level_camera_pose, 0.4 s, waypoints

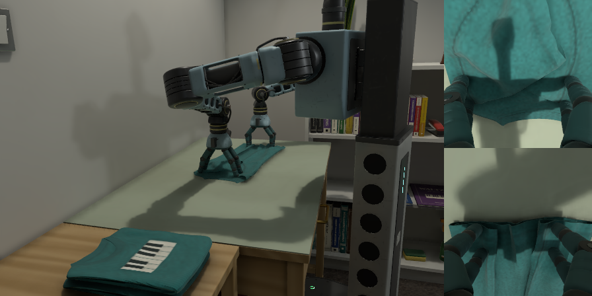R 155 394 1592, 0 100 0, 93 0 -36, 87, tips 18 -53 132, 19 50 131, -19 50 132, -19 -51 132. L -19 396 1248, 1 100 0, 90 -1 -43, 112, tips 19 67 131, 19 -70 130, -19 -70 130, -19 67 131. Base. Camera 413, -1 25 97, 100 3 0
R539599648500600500593500464087t500500500i500500500m500500500r500500500 L495599562501600500590499457112t500500500i500500500m500500500r500500500 B500500500

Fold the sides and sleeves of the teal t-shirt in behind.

L497599560t500499500i500504501m500504501r500499500
